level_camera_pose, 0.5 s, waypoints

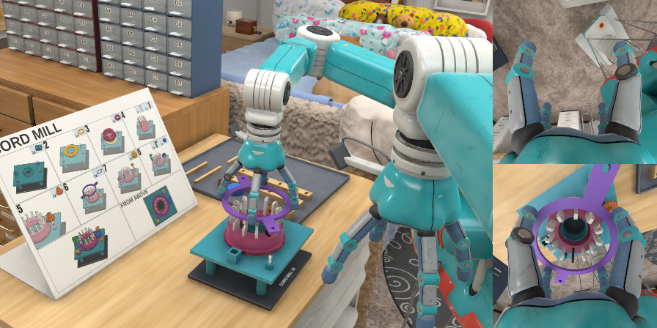R 48 490 848, -1 100 0, 98 1 -18, 126, tips 0 -71 123, 69 0 123, 0 68 123, -71 0 123. L 177 335 439, 0 100 0, -9 0 100, 126, tips 0 73 123, 73 0 123, 0 -73 123, -73 0 123. Base. Camera 1380, 2 44 90, 100 -5 0
R512623462499600500598501482126t500500500i500500500m500500500r500500500 L544584360500600500491500600126t500500500i500500500m500500500r500500500 B500500500

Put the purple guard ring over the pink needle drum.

R512629462497600499598503482112t500506502i487502503m501488503r513502503
